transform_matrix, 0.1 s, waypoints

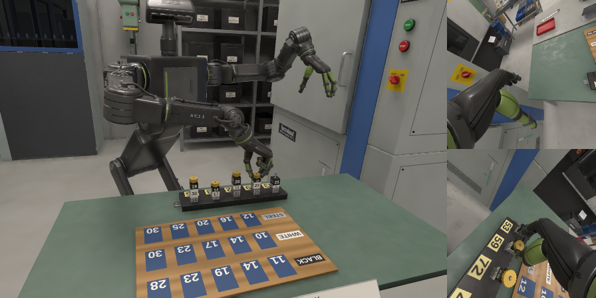R 501 -3 96, 0 -1 -100, 45 89 0, 18, tips 15 31 123, 24 64 125, 7 64 125, -10 42 56, -22 42 51. L 501 330 336, 0 -1 -100, -100 0 0, 96, tips 15 12 123, 21 -106 124, 4 -106 125, -13 -107 122, -28 -104 102. Base. Camera 994 -674 480, -65 68 -34, 71 70 3
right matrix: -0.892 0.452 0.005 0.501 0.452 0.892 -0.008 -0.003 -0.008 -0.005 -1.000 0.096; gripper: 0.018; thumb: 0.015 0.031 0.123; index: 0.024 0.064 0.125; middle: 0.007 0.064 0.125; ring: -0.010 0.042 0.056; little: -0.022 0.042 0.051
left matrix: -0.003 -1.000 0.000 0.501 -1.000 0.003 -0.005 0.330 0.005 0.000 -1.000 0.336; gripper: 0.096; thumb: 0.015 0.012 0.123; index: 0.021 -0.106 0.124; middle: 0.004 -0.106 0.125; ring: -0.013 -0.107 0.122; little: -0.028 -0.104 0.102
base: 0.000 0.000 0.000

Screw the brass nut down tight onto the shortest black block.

right matrix: -0.559 0.829 0.002 0.502 0.829 0.559 0.001 -0.002 -0.001 0.002 -1.000 0.097; gripper: 0.003; thumb: 0.016 0.040 0.121; index: 0.023 0.059 0.124; middle: 0.006 0.059 0.124; little: -0.021 0.041 0.052
left matrix: 0.000 -1.000 -0.001 0.502 -1.000 0.000 0.000 0.330 0.000 0.001 -1.000 0.336
base: 0.000 0.000 -0.001
